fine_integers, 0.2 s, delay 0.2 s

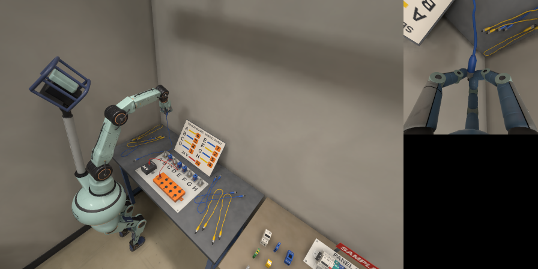R 598 81 358, 36 27 -89, -36 92 14, 6, tips 0 -15 146, 9 8 142, -1 7 141. Base. Camera -207 -948 1191, 60 48 -64, 67 -74 7
59802,8063,35830,-4587,26674,2967,629,0,-1470,14603,928,757,14246,-61,674,14074,0,0,0

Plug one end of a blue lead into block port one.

52996,6399,28187,-7555,27271,1746,2866,0,1804,12312,-1964,-1136,11655,2322,-1327,11483,1,0,0
